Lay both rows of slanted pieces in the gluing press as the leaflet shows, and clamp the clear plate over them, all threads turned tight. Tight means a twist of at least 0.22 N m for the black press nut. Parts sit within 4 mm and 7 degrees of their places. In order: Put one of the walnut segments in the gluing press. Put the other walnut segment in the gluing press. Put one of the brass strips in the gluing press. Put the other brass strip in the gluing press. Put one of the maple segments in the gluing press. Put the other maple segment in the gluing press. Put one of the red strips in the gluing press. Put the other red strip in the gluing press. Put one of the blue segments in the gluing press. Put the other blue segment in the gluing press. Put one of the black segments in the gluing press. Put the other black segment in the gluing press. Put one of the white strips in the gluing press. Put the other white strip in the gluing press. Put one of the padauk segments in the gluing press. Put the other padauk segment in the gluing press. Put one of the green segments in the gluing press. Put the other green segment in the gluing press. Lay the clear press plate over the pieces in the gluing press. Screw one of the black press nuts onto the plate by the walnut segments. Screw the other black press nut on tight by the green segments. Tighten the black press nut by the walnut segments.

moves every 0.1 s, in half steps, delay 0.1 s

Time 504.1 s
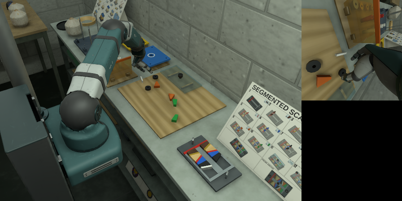C541 R489719563555583504445533576037t515511625i515583626m506543575e463613471

R473520494532562536500t500498500i500499500
R474522496527548532500t500509499i501490499m500500498
R477522496520534526500t500501500i500499500m500500499
R486514495511518515500t500511499i500489499m500500498
Rt499497500i499503500m500500501
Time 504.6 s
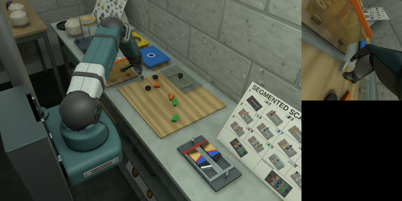C541 R481725562531595505481501598028t515517624i516577625m506543574e462611471

Rt500497500
R500500500
R500500500500500500500
R500500500
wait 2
R504510501500504503500
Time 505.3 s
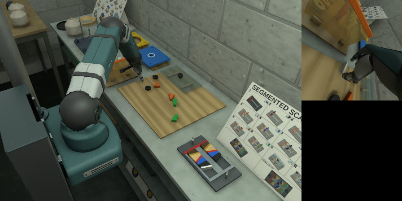C541 R481725562530595506482500598032t515514624i515579625m506543574e462611471

R506518503499506504500
R504520501499504504500
R501520499
R500512500
hold
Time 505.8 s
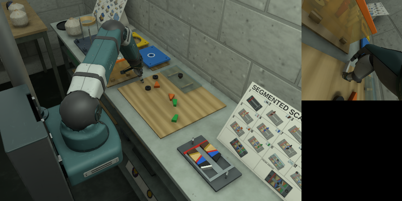C541 R482729562528596504485500599032t515514624i515579625m506543574e462615472

R500500500500500500500
hold
Rt500506500i500495500
hold
hold
Rt500504500i501496500
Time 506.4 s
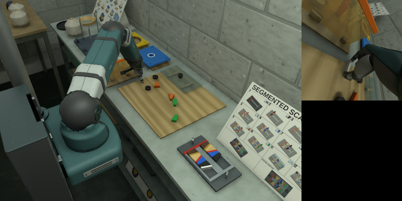C541 R482730562528596504485500599026t515518624i515575625m506543574e462615472

Rt500502500i501497500m500500499
Rt500506499i501493499m500500497
Rt500507499
Rt500508499i500492499m500500497
Rt501508499m500500497
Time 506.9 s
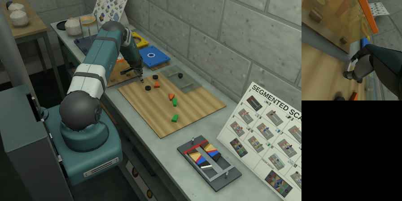C541 R482730562528596504485500599024t515519624i515574625m506543572e462615472

Rm500500497
Rm500500497
Rm500500497
R501494499
R500470497m500500497
R502442491
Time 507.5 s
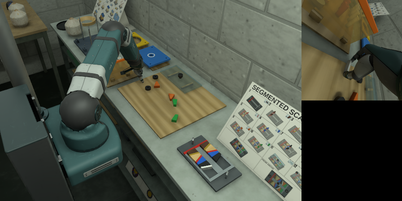C541 R482729562528596504485500599024t515520624i515573625m506543567e462615472

R512426465500502500500
R526428432500504497500m500501498
R540452401498506496500
R549482383497508497500
R554498377497512497500
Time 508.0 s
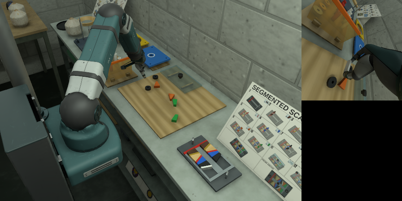C541 R487713549530595504487500599024t515520624i515573625m506544564e464595464

R557500376497512497500
R558500375496512496500
R561502375496514496500
R565502376496516496500
R567502377496518496500
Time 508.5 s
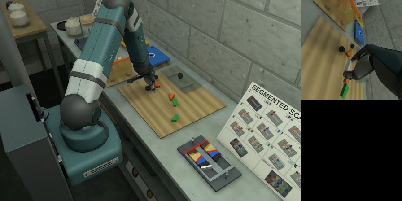C541 R500713516533594499499502600024t515520624i515573625m506544563e472582453

R568502379496520496500
R573502380496520496500
R575502380496522496500
R575502380496524496500
R577500381494526497500
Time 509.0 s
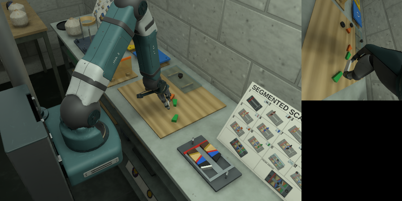C541 R518713484535593490517504598024t515520624i515573625m506544563e483577441

R580500384494526497500
R583502383496526496500
R584502382496528496500
R586500383494530497500
R587500385494528497500
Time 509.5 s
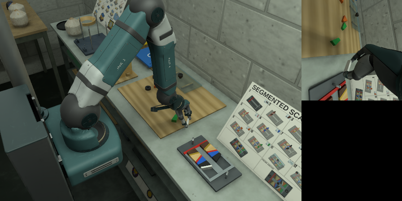C541 R537713454534591478541507591024t515520624i515573625m506544563e495576427

R587502385494528497500
R587506387496528499500
R585518396496526499500
R573534410496522499500
R546552442
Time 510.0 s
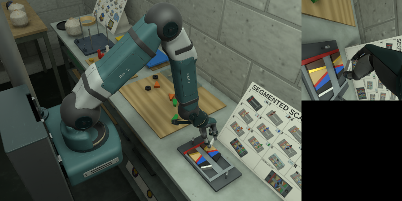C541 R559715426527590466562510578024t515520624i515573625m506544563e506578411

R521560470499506499500
R508542488
hold
hold
R499500499
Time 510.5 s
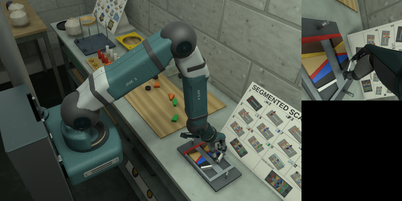C541 R565725418525590464567511574024t515520624i515573625m506544563e515588408

hold
hold
hold
R500502497501502499500
R501504496503504497500
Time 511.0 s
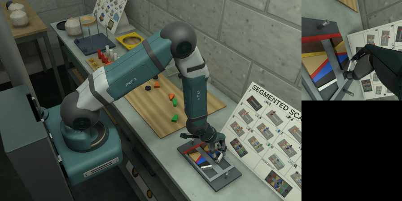C541 R565725418526590464567510573024t515520624i515573625m506544563e515588408

R501508496503504497500
R500508497
R501506501
R503502503
R500502500502500491500
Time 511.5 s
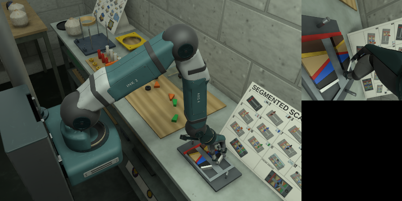C541 R566727417526590465569508572024t515520624i515573625m506544563e516590408

R496502499505500483500
R493504499505500480500
R494502500503498481500
R494502500502500489500
hold
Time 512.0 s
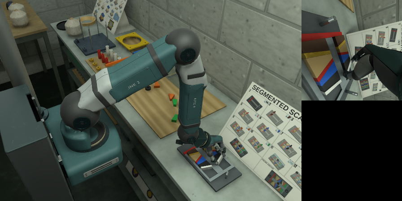C541 R565727417539586468569496573024t515520624i515573625m506544563e518593408

R499500501
R499500501500500500500t502505499i501495499
Rt502504500i501497500m500500502
Rm500500503
Rm500500503
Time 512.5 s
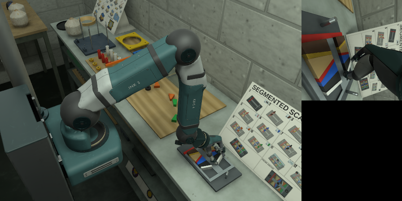C541 R565727418540586468569495573025t515519624i515574625m506544564e518594408

Rm500500502
hold
R500498500
R500496500500500503500
R504490501497502516500
R506486503496502529500
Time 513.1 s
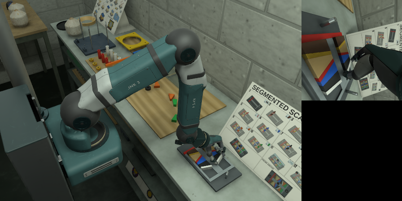C541 R565727417539587468569496572025t516520625i515574626m506544567e518593408

R504490501497502521500
R501496501t500505499i500494499m500500501
hold
Rt500507499i500492499m500500499
hold
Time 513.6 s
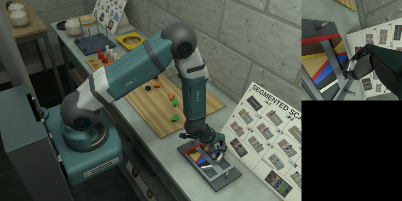C541 R565725418526590466569507572024t516520625i515574625m506544567e515588408

hold
Rm500500499
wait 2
R501506499500502506500
R501510499499502510500
R503508500
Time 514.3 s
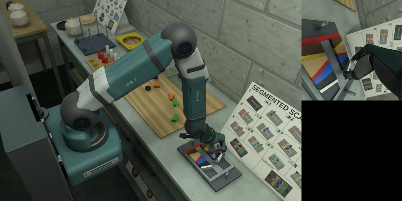C541 R565726418525591466570508571024t516520625i515573626m506544566e515589408

R503502503
R499502501502500491500
R496504499505500483500
R493504499505500480500
R493504499505500483500
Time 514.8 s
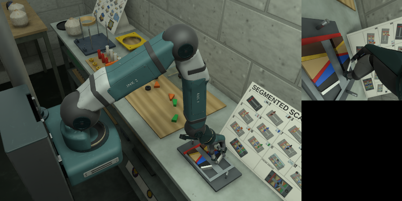C541 R565727418528590467570505571024t516520625i515573626m506544566e516590408

R496502502502500489500
R496502502t499506499i501494499
Rt500505499i501495499
R499500501500500500500m500500501
Ri501494499
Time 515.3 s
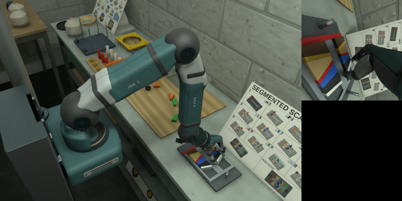C541 R564728418535588469570497571024t515520625i514574626m506544566e517593409

Rt501506499i501493499
hold
R500498500
R500494500500500503500
R504490501497500516500t501507499i501493499m500500499
R507486501494502527500
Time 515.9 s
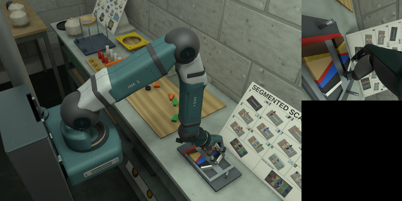C541 R564727418533589468570499571024t515520624i515574625m506544566e516591408

R506488500497502521500i501492499
Rt501508499i501491499m500500499
Rt501507499i501493499m500500499
Rt500505499
hold
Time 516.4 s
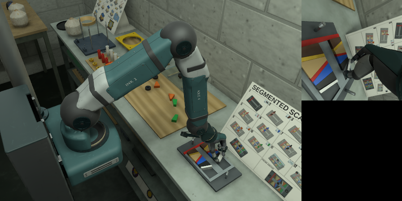C541 R565725418522591466571509570018t516524624i515569625m506544565e514588408

Rt500504499i501495499
Rt500505499
hold
Rt500503500
Rt500502500i501496500
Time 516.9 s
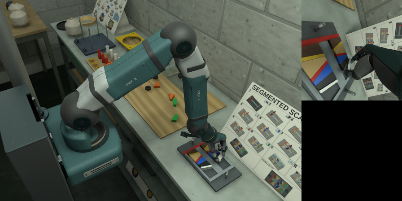C541 R565725418522591466571509570016t516526623i515569625m506544565e514588408

R499496501t500501500i501498500m500500501
R499472501t500501500m500500502
R495446506499498501500t499500500i501499500m500499503
R471440533500490500500m500499504
R446454564500482500500t499497501i499503501m500500506
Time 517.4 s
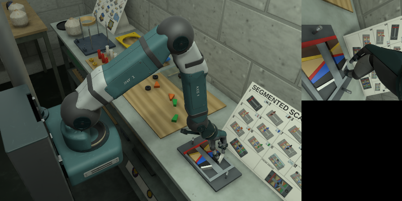C541 R565719418522591466570509571015t516526624i516568625m506544567e511583407

R433476585501478501500m500500506
R454492561501486501500i499502500m500500502
R482500524m500500502
Rm500500502
hold
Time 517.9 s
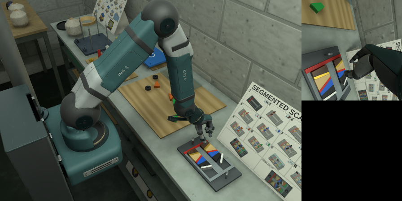C541 R553713432526592470560509579019t515523625i515571626m506543572e503576414

R500502500
R500546500
R501606499
R500604500
R499554501
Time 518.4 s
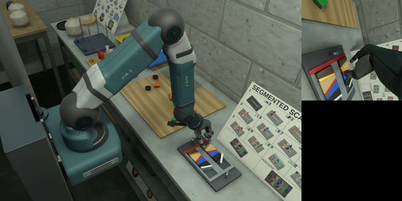C541 R553724432526592470561509579019t515523625i515571625m506543574e510585417

R487544494i500505502
R490542493
R491542492i501505503
R491540489i501506503
R492538488i501508504
